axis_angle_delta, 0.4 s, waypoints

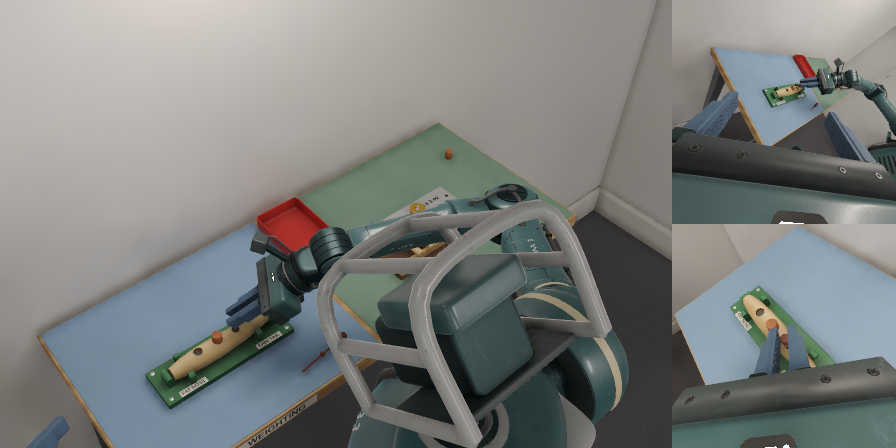R 502 6 79, 40 68 -62, 86 -51 0, 11. L 389 376 247, 54 -76 -38, -63 -65 41, 110. Base. Camera -238 386 1087, 56 -45 -70, -63 -78 0

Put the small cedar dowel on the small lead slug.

right position: 0.1 0.0 -0.5; rotation: -0.58 0.55 -0.60 0.1; gripper: 0.0
left position: 0.0 0.0 0.0
base: 0.0 0.0 0.0
